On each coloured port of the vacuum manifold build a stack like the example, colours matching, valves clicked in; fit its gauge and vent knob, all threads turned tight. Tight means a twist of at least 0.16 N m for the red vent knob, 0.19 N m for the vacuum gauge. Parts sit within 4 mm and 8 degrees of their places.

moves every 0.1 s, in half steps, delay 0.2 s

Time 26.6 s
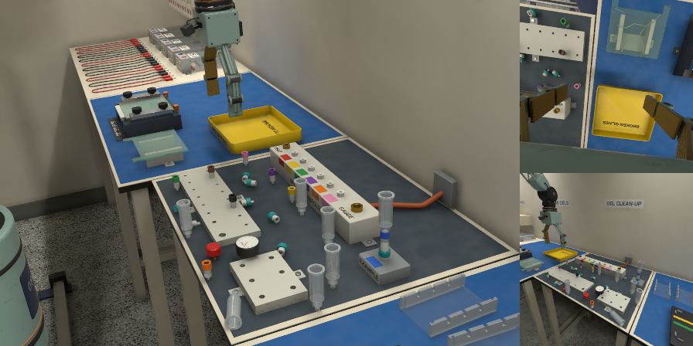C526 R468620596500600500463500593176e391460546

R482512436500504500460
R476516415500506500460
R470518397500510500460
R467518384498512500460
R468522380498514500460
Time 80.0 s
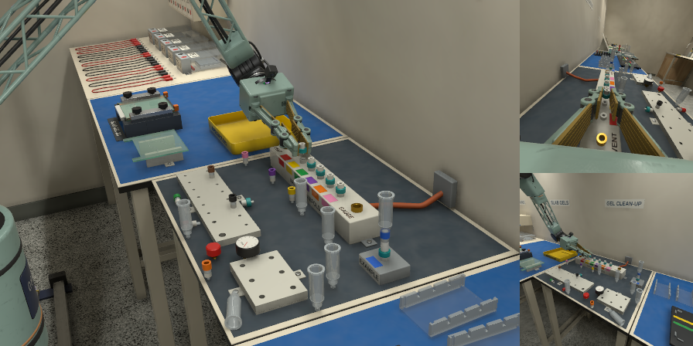C526 R512630551536528411407500463018e432507587

R500514500
R500518500
R500520500
R500524500
R500522500
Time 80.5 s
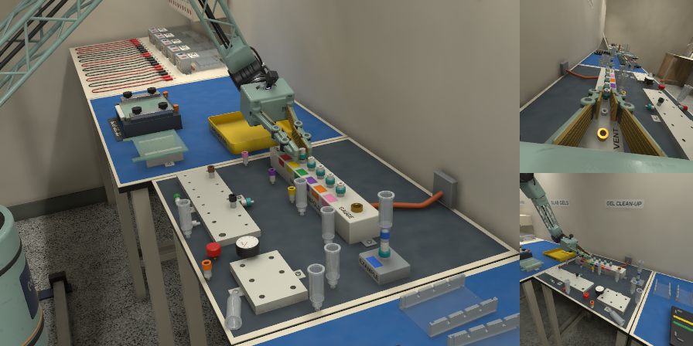C526 R512634551536527411407499463018e434511589

R500516500
R500506498
R500496498
R500494500
R500494500
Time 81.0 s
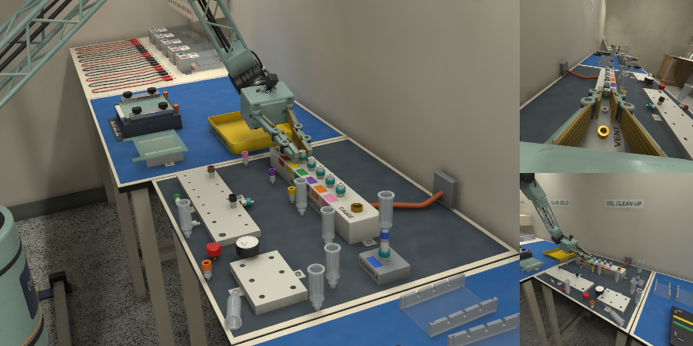C526 R512634551536527410407499463018e433511588

hold
hold
R500496500498500498511
R500496500498500498505
R500480500
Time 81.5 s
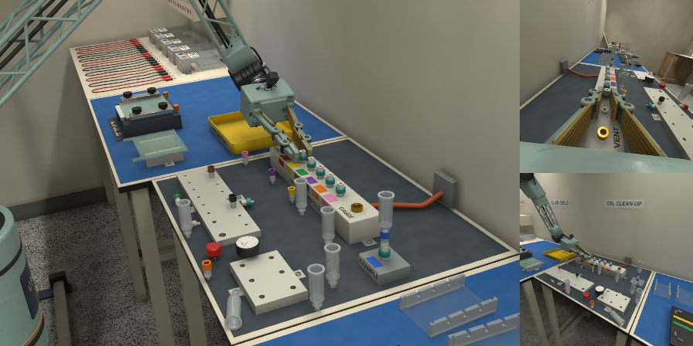C526 R513634551536529411407499463018e433510588

R500460500502502498500
R500434500511504493500
R500412498519506488500
R498398498530510485500
R500394498536514482500
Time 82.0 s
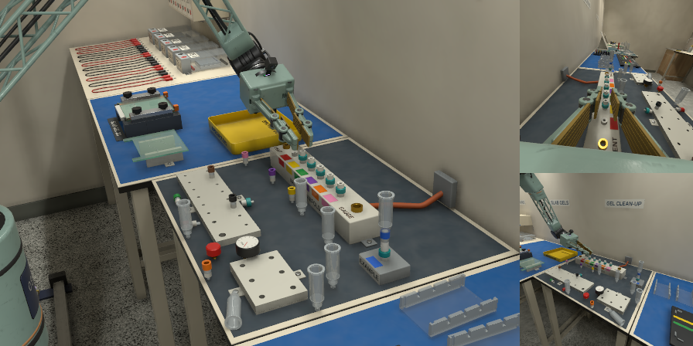C526 R513620551535533412406507465023e426498581

R498388496538518480500
R499386494540520478500
R488400483544524478500
R465428466544526478500
R449450449544530478500
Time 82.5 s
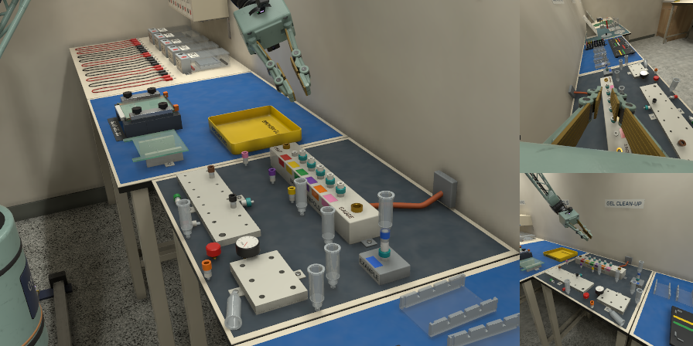C526 R512593550531555422406533486023e411477565

R432470437546534481500
R423488428550538483500
R419502426550544487500
R419512426551548489500
R442550442551550493500
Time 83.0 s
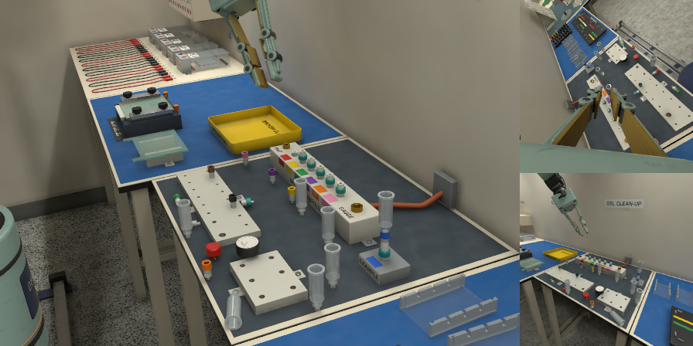C526 R493584532522582447420547539023e383454533

R469592465551552497500
R497622486546552503500
R499624490542552506500
R503622494536546506500
R503620494532540505500
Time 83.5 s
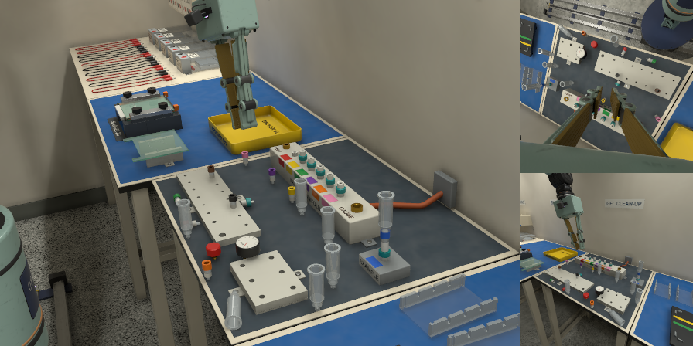C526 R484608523508598480454521586023e387453519

R500602496524530504500
R502586496518522506500
R500564500512514503500
R500544498
R498522500502500498500
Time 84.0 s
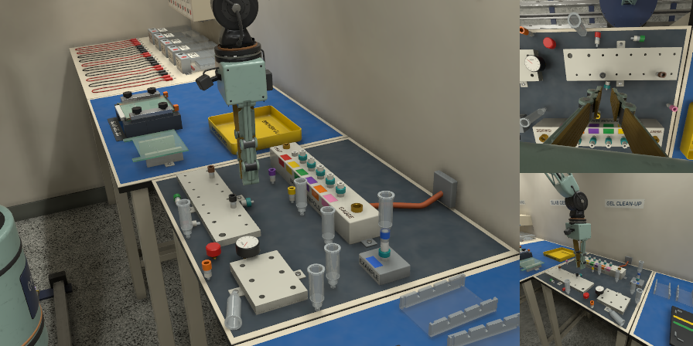C526 R485633522500600498478502598023e404461515

R500512500
R498504500500500500500
hold
hold
hold
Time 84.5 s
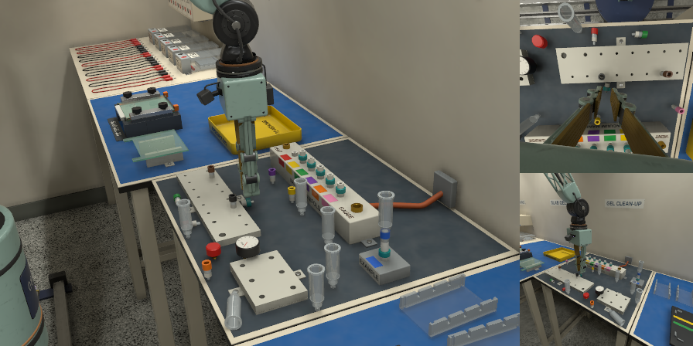C526 R485638522500600500480500598023e408463514

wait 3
R502510500
R502522500
R502530500
R500530500
R500524500
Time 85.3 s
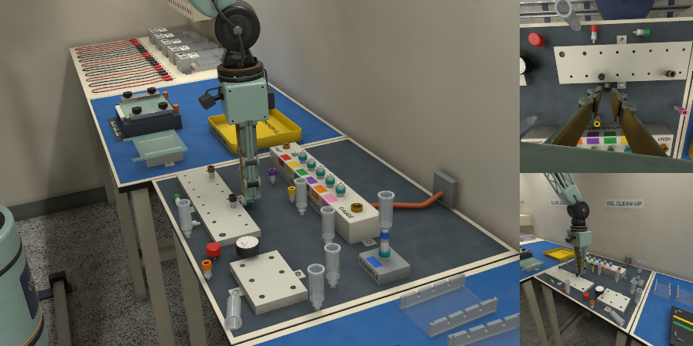C526 R485641522500600500479500598024e410464514

R500518500
hold
hold
R498500500
R500502500500498500493
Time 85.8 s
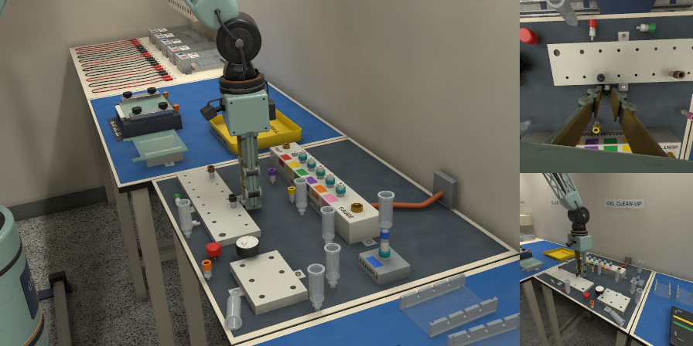C526 R485646522500600500479500598023e414467515

R500500500
R500500500500500500500
hold
hold
hold
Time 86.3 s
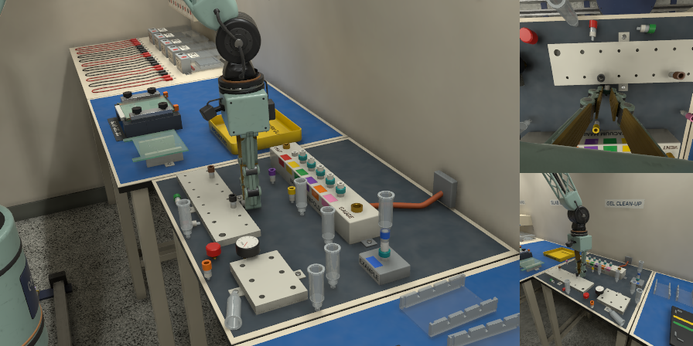C526 R485646522500600500479500598019e414467515

R500500500500500500497
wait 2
R500484502
R502470502500498500500
R506468505500480500500
R513480507500460500500
R515488510500444500500
R515494510500436500500
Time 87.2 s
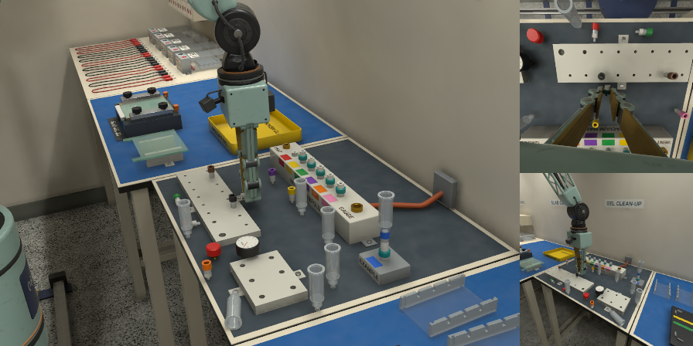C526 R486640523500600500469500595019e411465515

R515500510500436500500
R515504510500442500500
R513514509500456500500
R509522509500470500500
R506526505500484500500
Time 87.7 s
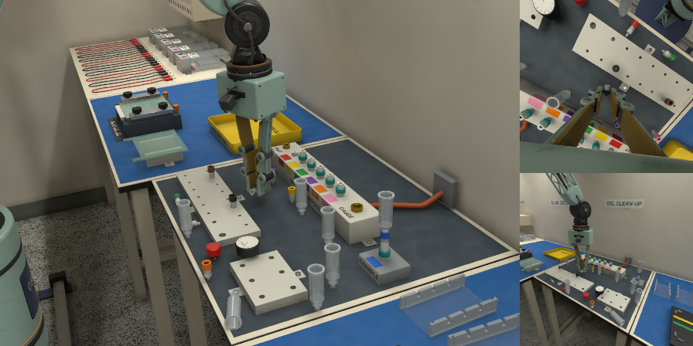C526 R490640525500600500425500567019e413466516

R502524502
R502516500
R500508500
hold
hold
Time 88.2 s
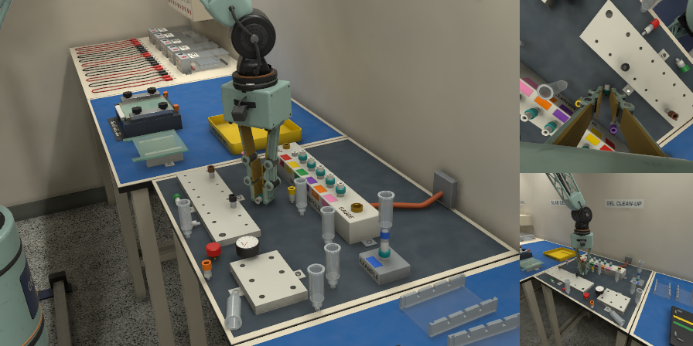C526 R491646526500600500416500555019e418469517

hold
R500500500500500500511
hold
hold
hold
hold
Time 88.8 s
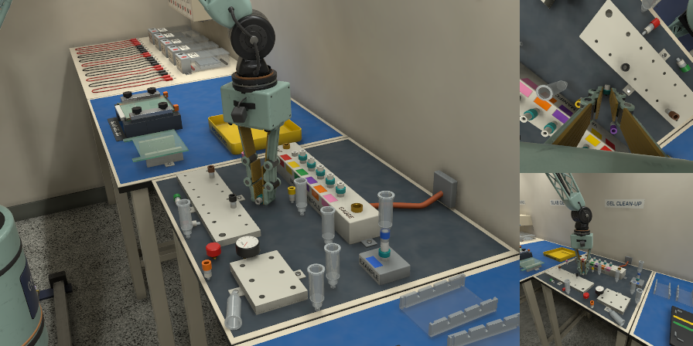C526 R491646526500600500417500555019e418469517

hold
R500492500
R498476498
R496468496506500497503
R493470491517500490500
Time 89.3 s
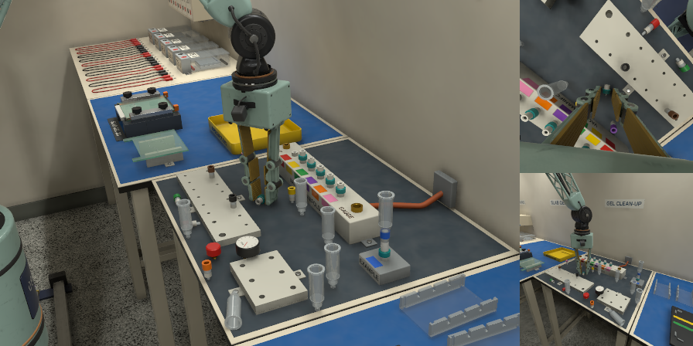C526 R491644526500600500417500555030e418469517

R489478485523500486500
R490480483524500484500
R492486483521500486500
R493488485517500490500
R495494489511500493500
